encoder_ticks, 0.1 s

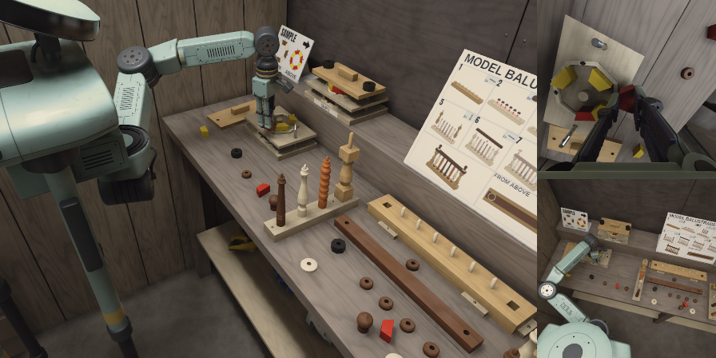R joints -70 109 80 96 70 97 36, 700 166 112, 0 -1 -100, -90 -43 0, 20. Torso joints 618. Base. Camera 113 -821 763, 41 68 -61, 86 -51 0
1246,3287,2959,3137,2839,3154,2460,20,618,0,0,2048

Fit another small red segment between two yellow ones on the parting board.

1274,3286,2970,3069,2855,3168,2527,0,618,0,0,2048
